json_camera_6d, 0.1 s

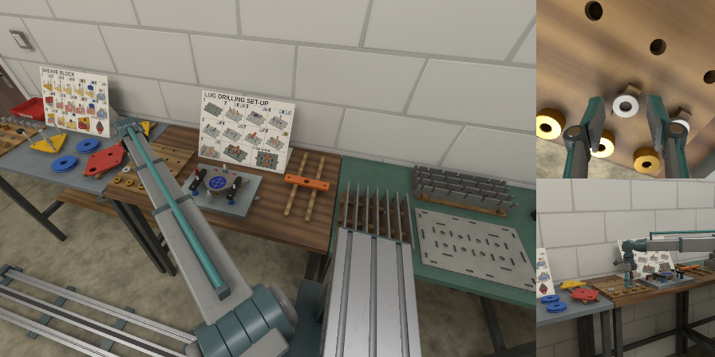R -500 -21 1055, 0 69 72, 97 -17 16, 40. Base. Camera 786, 0 -70 -72
{"arm": {"position": [-0.500, -0.021, 1.055], "rotation": [-0.236, -0.699, 0.675, 0.972, -0.170, 0.164], "gripper": 0.040}, "base": [0.000, 0.000, 0.000]}

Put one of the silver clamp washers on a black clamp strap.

{"arm": {"position": [-0.500, -0.021, 1.055], "rotation": [-0.236, -0.700, 0.674, 0.972, -0.170, 0.164], "gripper": 0.015}, "base": [0.000, 0.000, 0.000]}
